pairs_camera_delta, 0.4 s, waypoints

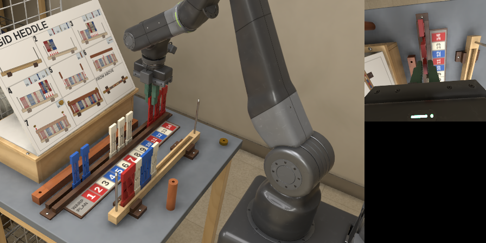R -96 -69 1268, -9 81 58, 86 36 -37, 12. Base. Camera 801, 9 -81 -58

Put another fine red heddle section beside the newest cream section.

position x=+1 y=-8 z=-6 rotation rx=+0.1 ry=+0.0 rz=+0.0 grip=-12 | base forward=+0 left=+0 turn_left=+0.0
